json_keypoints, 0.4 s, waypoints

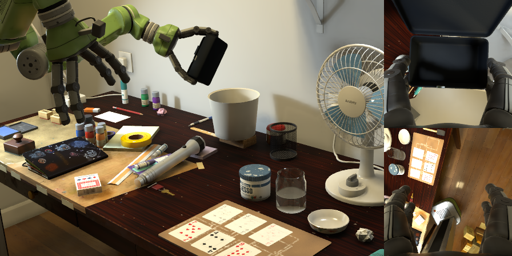R 428 -518 417, 29 9 -95, -43 -87 -21, 126, tips 18 -74 147, 18 74 147, -18 74 147, -18 -74 147. L 613 113 330, 88 -13 -45, 47 29 83, 126, tips 18 74 146, 18 -72 147, -18 -75 145, -18 75 144. Camera 657 -1583 731, -5 94 -34, 100 3 -6
{"right": {"points": [392.6, -528.8, 530.9, 459.6, -454.4, 432.4, 396.2, -582.2, 401.0], "thumb": [18.4, -73.8, 146.7], "index": [18.4, 73.7, 146.7], "middle": [-18.4, 73.7, 146.7], "ring": [-18.4, -73.6, 146.7]}, "left": {"points": [507.0, 128.7, 384.5, 647.2, 134.4, 391.0, 578.5, 91.5, 269.4], "thumb": [18.1, 74.1, 145.6], "index": [18.4, -71.8, 146.9], "middle": [-18.4, -75.5, 144.5], "ring": [-18.4, 74.9, 144.3]}}

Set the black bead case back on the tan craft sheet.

{"right": {"points": [392.5, -528.9, 530.9, 459.6, -454.5, 432.4, 396.2, -582.3, 401.0]}, "left": {"points": [478.3, 26.1, 395.2, 607.8, -0.2, 356.5, 510.8, 5.2, 263.0], "thumb": [17.7, 58.1, 149.8], "index": [18.4, -38.8, 152.9], "middle": [-18.4, -58.0, 150.5], "ring": [-18.4, 54.7, 150.4]}}
